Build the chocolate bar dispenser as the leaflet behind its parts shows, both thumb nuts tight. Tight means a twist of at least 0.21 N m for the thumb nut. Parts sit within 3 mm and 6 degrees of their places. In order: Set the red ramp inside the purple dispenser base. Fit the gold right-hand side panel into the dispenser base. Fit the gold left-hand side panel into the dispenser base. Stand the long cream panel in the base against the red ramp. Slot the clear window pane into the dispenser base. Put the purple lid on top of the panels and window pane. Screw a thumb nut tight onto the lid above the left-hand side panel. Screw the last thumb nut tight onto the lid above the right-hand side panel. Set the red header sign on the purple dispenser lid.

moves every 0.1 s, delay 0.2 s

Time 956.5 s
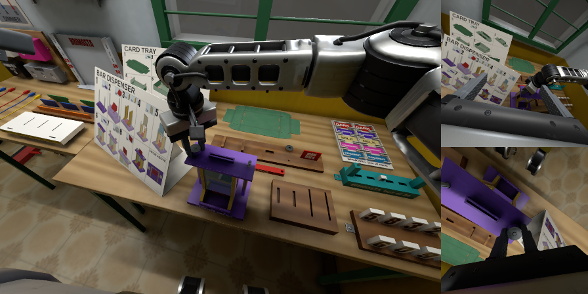C549 R483586320501600500407501464027e551524300 L432522310549550571587476456110e381562259

R500500500501552500500
R500500500501551500500
R500500500501551500500
R500500500501552500500
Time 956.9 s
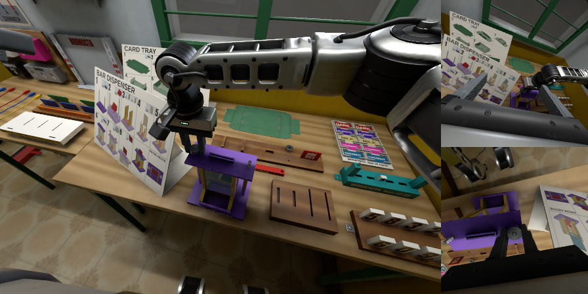C549 R483586320501600500409501541027e551523300 L432522310549550571587476456110e381562259

R500500500501552500500
R500500500501552500500e499493499
R500500500502552500500
R500500500502552500500
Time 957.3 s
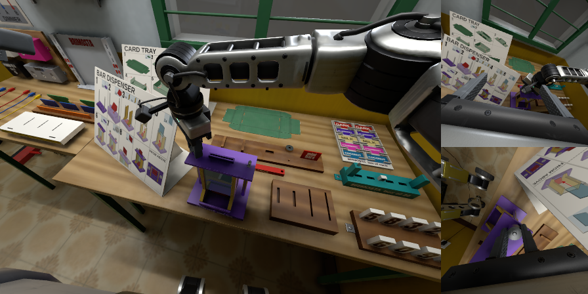C549 R483586320501600500455501589027e551522299 L432522310549550571587476456110e381562259

R500500500501552500500
R500500500501552500500
R500500500501552500500
R500500500502552500500
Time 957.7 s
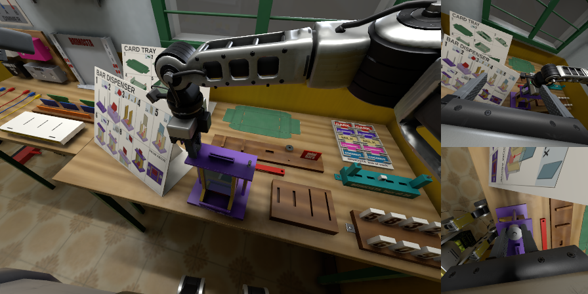C549 R483586320501600500541499591027e550519299 L432522310549550571587476456110e381561259

R500500500502551500500
R500500500501551500500
R500500500501552500500
R500500500501552500500
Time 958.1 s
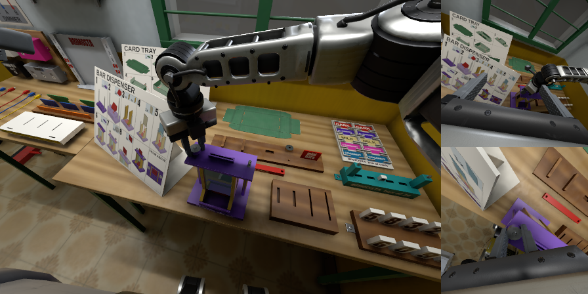C549 R483586320501600500593499536027e550517299 L432522310549550571587476456110e381561259

R500500500501552500500e497490498
R500500500501552500500
R500500500501552500500
R500500500501552500500
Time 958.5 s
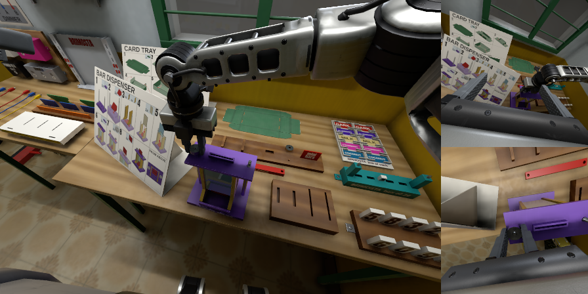C549 R483587320501600500591499459027e549514298 L432522310549550571587476456110e381562259

R500500500501552500500
R499500500501550500500
R499500500501534500500
R499500500501514500500
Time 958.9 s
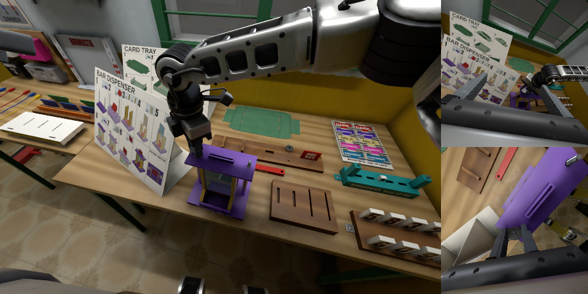C549 R483587320502600500545500410027e548512297 L432522310549550571587476456110e381562259

hold
hold
R499500500501499501511
hold
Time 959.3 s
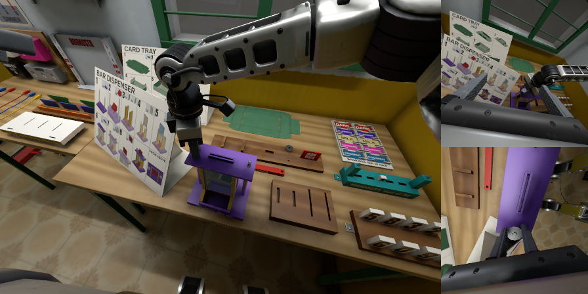C549 R483587320502600500515500401027e547511297 L432522310549550571587476456110e381562259

R501500500500499500500
R501500500500483499500
R500500500500461500500
R500500500499451500500
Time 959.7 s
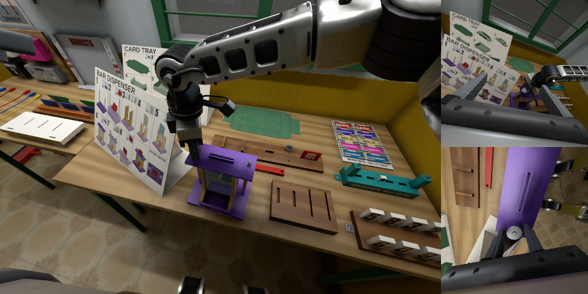C549 R483587320501600501519500402038e548511297 L432522310549550571587476456110e381562259

R501500500499449499500
R500500501500448499500
R500501500499448500500
R500500500499448500500
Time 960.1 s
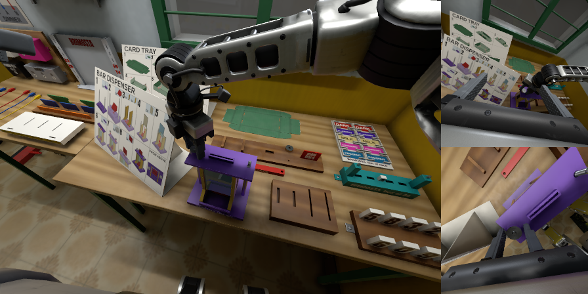C549 R483587320502600501574499432038e549514298 L432522310549550571587476456110e381562259

R500500500499448500500
R500500500500449500500
R500500500500449500500
R500500500499448500500
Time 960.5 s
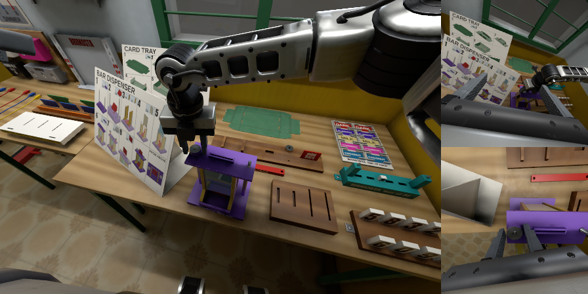C549 R483587320501600500599499514038e550517299 L432522310549550571587476456110e381562259

R500500500499448499500
R500500501500448500500
R499500500500448500500
R500500500499448500500
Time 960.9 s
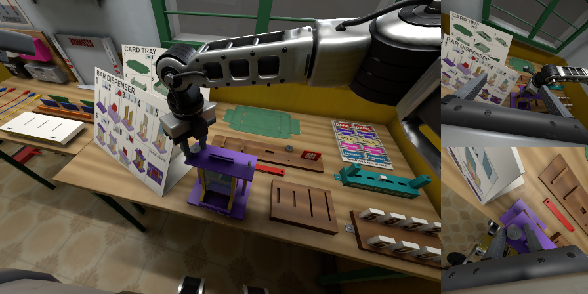C549 R483587320502600501568499574038e550519299 L432522310549550571587476456110e381562259

R500500500499448499500
R500500500499449499500
R500500500499449500500
R500500500500448500500
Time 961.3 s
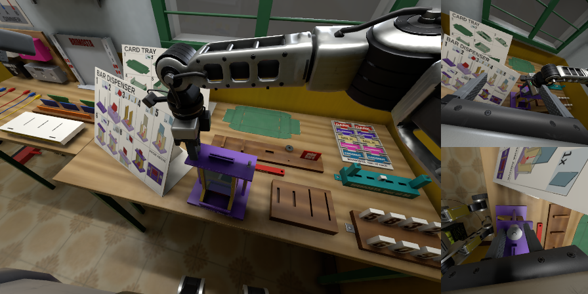C549 R483587320502600501486500599038e551522299 L432522310549550571587476456110e381562259

R501500500500448500500
R500500500499448500500
R500500500499448500500
R500501500499449499500
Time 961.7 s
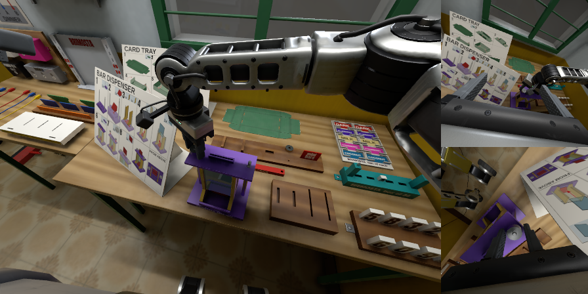C549 R483587320501600501420500560038e551524300 L432522310549550571587476456110e381562259

R500500500500449499500
R500500500500448500500
R500500500499448500500
R500500500499448499500
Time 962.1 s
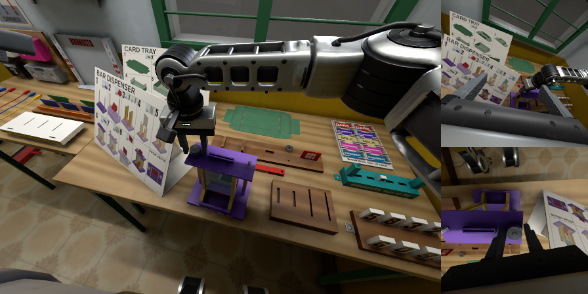C549 R483587320501600501401501486038e552525300 L432522310549550571587476456110e381562259

R500500500499450499500
R500500500500466500500
R500500500500486500500
hold
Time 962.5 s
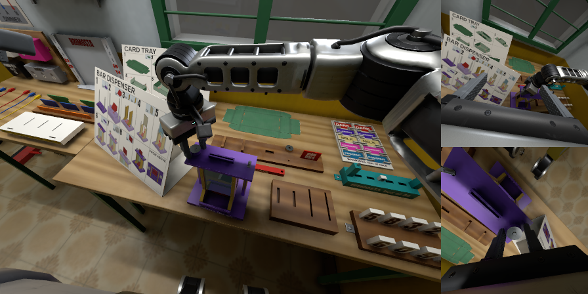C549 R483587320501600501436501423038e552526300 L432522310549550571587476456110e381562259

hold
R500500500500501500462
hold
hold
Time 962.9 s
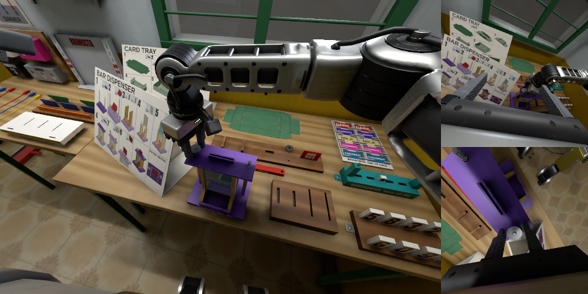C549 R483587320501600501441501419038e551526300 L432522310549550571587476456110e381562259

hold
R500500500500501500500
R500500500500517500500
R500500500501538500500
R500500500501549501500e500496500
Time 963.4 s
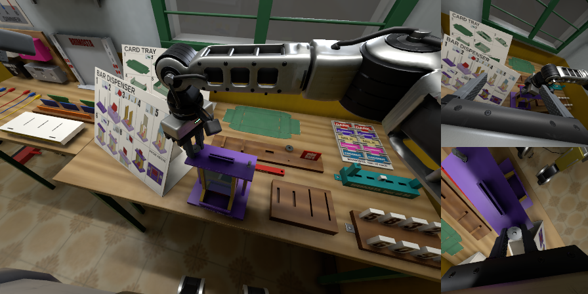C549 R483587320501600501441501420027e551526300 L432522310549550571587476456110e381562259

R500500500501552501500
R500500500501552500500
R500500500501552500500
R500500500501552500500
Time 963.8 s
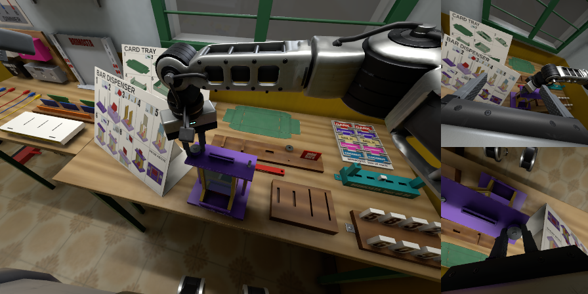C549 R483587320501600500401501483027e551524300 L432522310549550571587476456110e381562259

R500500500501552500500
R500500500501552500500
R500500500501552500500e499492499
R500500500501552500500
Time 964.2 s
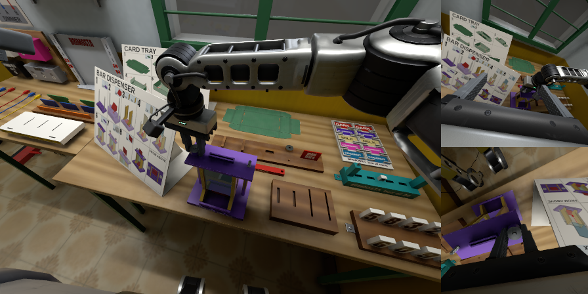C549 R483587320501600500419501558027e551523300 L432522310549550571587476456110e381562259

R500500500501552500500
R500500500501551500500
R500500500502551500500
R500500500502552500500
